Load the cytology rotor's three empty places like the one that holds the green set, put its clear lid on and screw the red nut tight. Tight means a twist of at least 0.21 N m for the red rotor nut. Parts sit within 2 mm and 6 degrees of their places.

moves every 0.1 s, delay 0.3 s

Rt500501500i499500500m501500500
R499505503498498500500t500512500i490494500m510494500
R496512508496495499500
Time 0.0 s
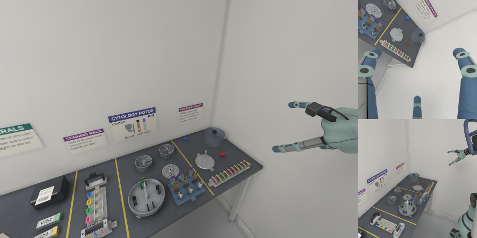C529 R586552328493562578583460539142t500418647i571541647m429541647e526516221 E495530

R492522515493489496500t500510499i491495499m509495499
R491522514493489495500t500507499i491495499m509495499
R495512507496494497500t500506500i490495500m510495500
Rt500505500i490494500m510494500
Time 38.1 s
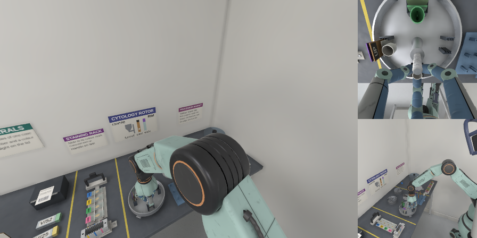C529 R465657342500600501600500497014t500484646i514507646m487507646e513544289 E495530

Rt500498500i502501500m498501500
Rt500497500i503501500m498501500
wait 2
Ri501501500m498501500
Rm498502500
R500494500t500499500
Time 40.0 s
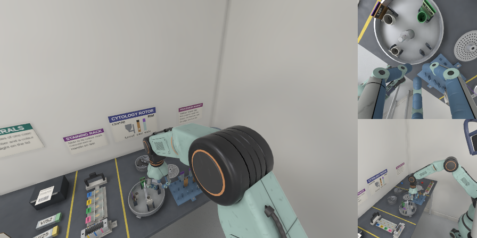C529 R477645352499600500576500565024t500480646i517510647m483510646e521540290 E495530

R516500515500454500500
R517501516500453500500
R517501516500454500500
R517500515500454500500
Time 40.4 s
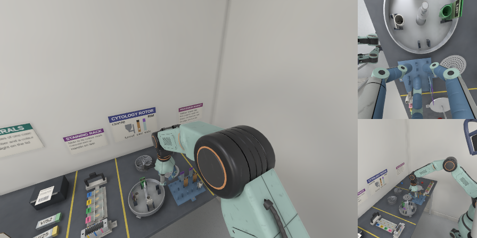C529 R485645360500600500509500600024t500480646i517510647m483510646e524542293 E495530

R517500515500454500500
R517502515500454500500
R517503515501454500500
R519504517501455500500
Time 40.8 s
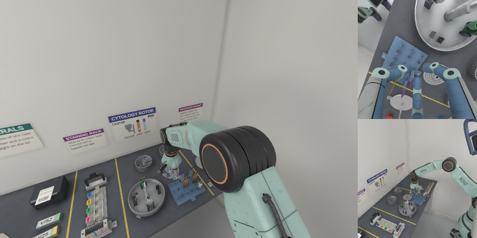C529 R493645367500600500443500582024t500480646i517510647m483510646e527544296 E495530

R521506519500458500500
R519511518500467500500
R514517513500481500500
R507519506500492500500
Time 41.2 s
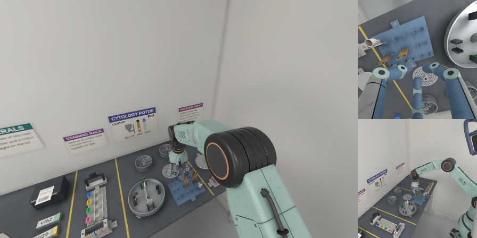C529 R500646373500600501407499536024t500480646i517510647m483510646e530546300 E495530

R503518503
R501513500501500500500
hold
R499501500
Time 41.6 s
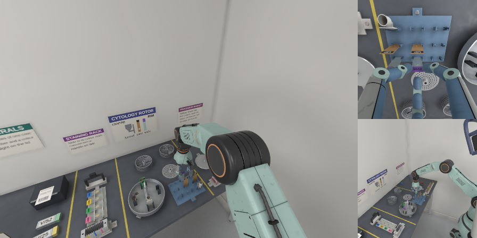C529 R506654379499600500400499503024t500480646i517510647m483510646e532552305 E495530

hold
R500500500
Rt500504500i496498500m504498500
hold
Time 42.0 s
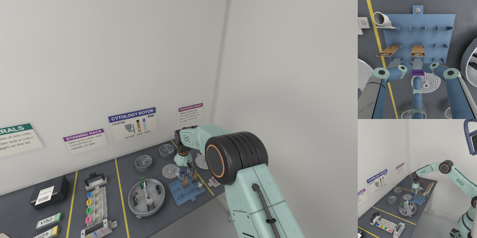C529 R506656379499600501400499503024t500480646i517510647m483510646e531553305 E495530

Rt500504500i496498500m504498500
Rt500504500i496497500m504498500
Rt500504500i496497500m504498500
Rt500504500i496497500m504497500
Rt500504500i495497500m504497500
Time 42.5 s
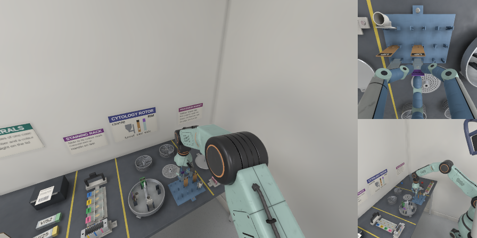C529 R506656379499600501400499503017t500483646i514508647m486509646e532553305 E495530

Rt500504500i495498500m504497500
Rt500504501i495497500m504498500
Rt500504500i499500499m500500499
Rt500505500m500500499
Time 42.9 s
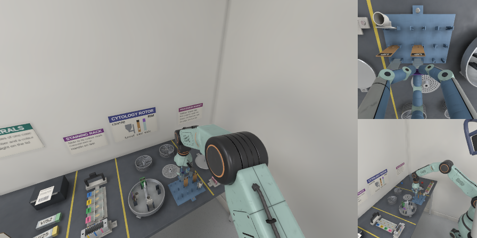C529 R506656379499600501400499503006t500488646i509505647m490506647e532553305 E495530

Rt500503498i495497497m505497497
Rt500505497i490494495m510494495
Rt500504497
R500495500m509495496
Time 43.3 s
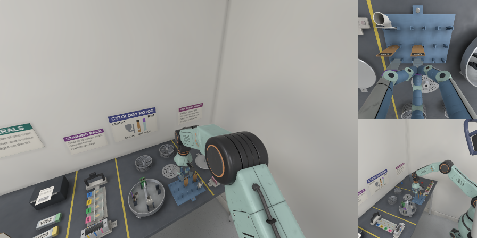C529 R506656379499600501400499503002t500492647i508504647m490506647e532553305 E495530

R500487500
R499478499500502500500
R498470499500506500500
R495466496500516500500
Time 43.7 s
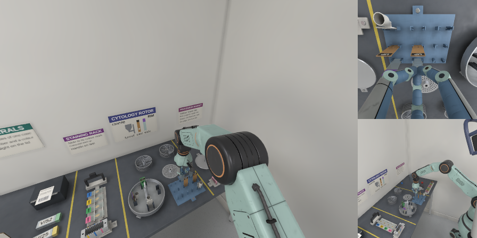C529 R506655379499600501400499503000t500492647i506503647m492504647e532553305 E495530

R491467490499530499500
R487472486499541499500
R485479485500545500500
R484486484500546500500m508497496
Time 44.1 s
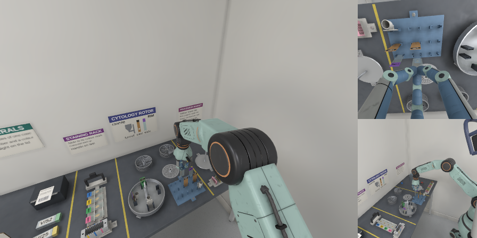C529 R505643378499600501401499515000t500492647i506503647m492504647e532548301 E495530

R483490483500547500500
R482492482499547500500
R482494481499546500500
R482497481500546500500
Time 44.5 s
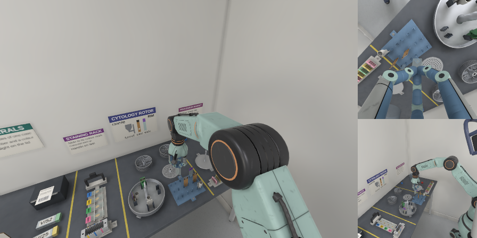C529 R499634371500600501430500572000t500492647i506503647m492504647e531542295 E495530

R482498481500546500500
R482498481500547500500
R482499481500547500500
R481500481500546500500
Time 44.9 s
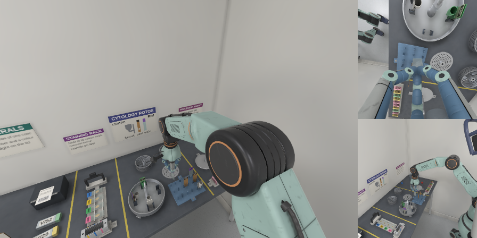C529 R491631363500600500493500600000t500492647i506503647m492504647e528538291 E495530

R482501481500546501500
R482501481500547501500
R481501481500546500500
R479502478500544500500
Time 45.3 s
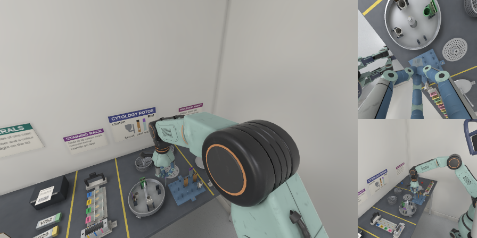C529 R484631356500600500552500585000t500492647i506503647m492504647e526535287 E495530

R476503475500539500500
R478507477500529500500
R484513484500516501500
R492517492i491496495
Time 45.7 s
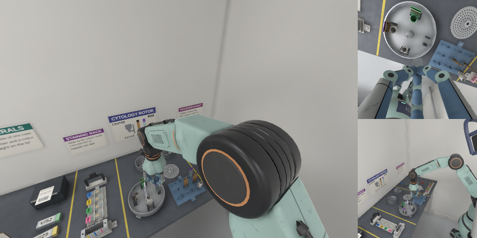C529 R474631346499600500597501525000t500492647i506503647m492504647e523533283 E495530

R497518497500501500500
R500514499
hold
hold
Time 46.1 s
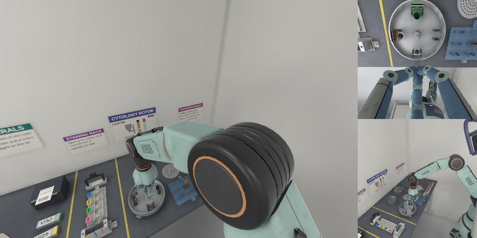C529 R467636338499600501600501497000t500492647i506503647m492504647e520534281 E495530

hold
R500504501
R500508501
R500508500
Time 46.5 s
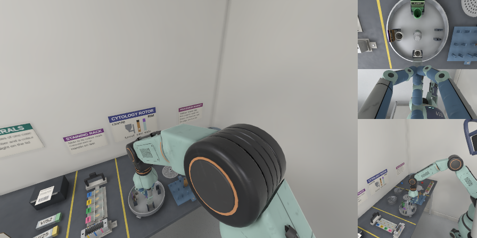C529 R467640338499600501600501497000t500492647i506503647m492504647e519535282 E495530

R500507500
R500506500
R500505500
Rm508498496
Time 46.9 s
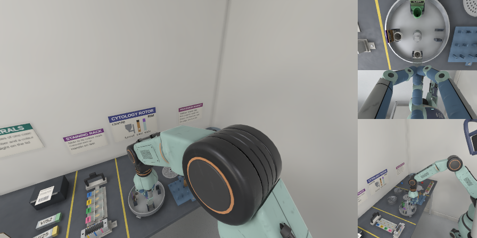C529 R467642338499600501600501497000t500492647i506503647m492504647e519536283 E495530

hold
hold
R500505500m508497496
R499510501
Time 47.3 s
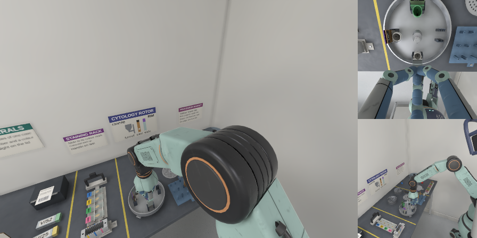C529 R467644338499600501600501497000t500492647i506503647m492504647e518536283 E495530

R499512501
R499511500
R500510500
R500508500i491495495
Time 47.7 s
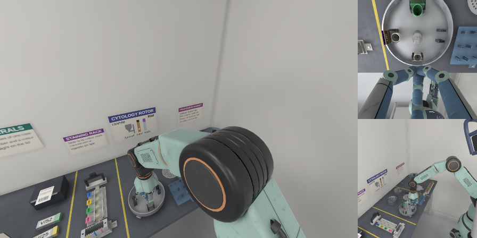C529 R467647338499600501600501497000t500492647i506503647m492505647e517537284 E495530

R500506500
R500504500
R500502500i492496495
hold
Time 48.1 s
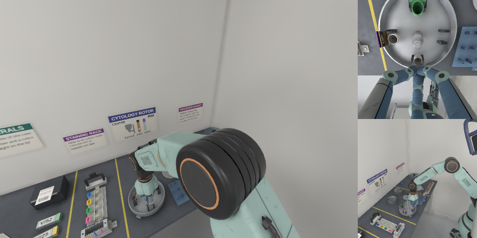C529 R467651339499600501600501497000t500492647i506503647m492505647e516539286 E495530

hold
Rt500503499i496498498m504498498
Rt500499500i500500501m501500500
Rt500498500i502501500m498501500
Rt500496500i503502500m496502500
Rt500490499i510506499m491505499
Rt500489499i511507499m491506499
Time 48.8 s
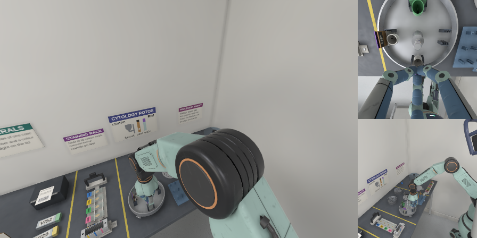C529 R467652339499600501600501497001t500491647i507503647m491505647e516540286 E495530

Rt500493500i508505500m494504500
hold
hold
Ri500501500
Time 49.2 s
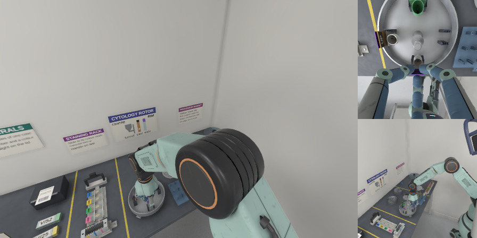C529 R467652339499600501600501497018t500482646i514507646m485509646e516540286 E495530

R500494500
R500484500
R506479504499495500500
R516482511499486500500
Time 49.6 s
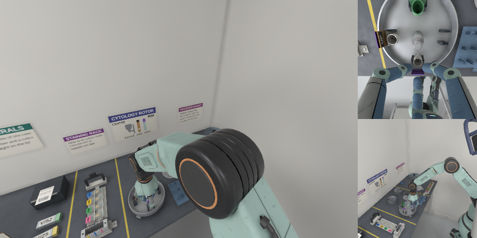C529 R467652339499600501600501497025t500480647i518510647m482511647e516540286 E495530

R522487516500474500500
R524493517500462500500
R522496516500455500500
R521498515500452500500
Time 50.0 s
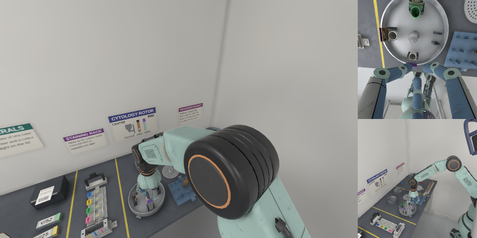C529 R471644342499600500599501512025t500480647i518510646m482511647e519537285 E495530

R520499514500452499500
R520499514500452499500
R519499513500452500500
R520500514500452500500
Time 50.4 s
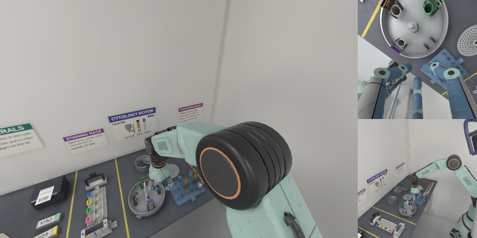C529 R481642348499600500570501572025t500480647i518510647m482511647e524536286 E495530

R520500514500451500500
R520501514500451500500
R520501514500451500500
R519502514500452500500
